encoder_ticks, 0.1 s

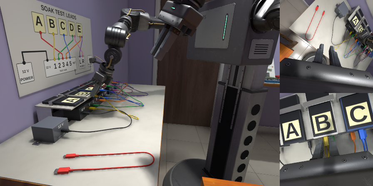R joints 94 4 -118 76 -70 -19 12, 658 -137 98, 44 -24 -87, -47 -88 0, 17. L joints 127 49 -115 129 -56 1 -6, 504 234 304, 39 -29 -88, 0 -95 31, 17. Torso joints 732. Base. Camera 685 626 321, -31 -91 -29, -95 32 2
3120,2096,703,2916,1252,1835,2186,17,3492,2602,735,3513,1408,2056,1985,17,732,0,0,2048

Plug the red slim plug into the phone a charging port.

3127,2098,708,2932,1242,1834,2199,26,3492,2602,735,3513,1408,2056,1985,17,732,0,0,2048
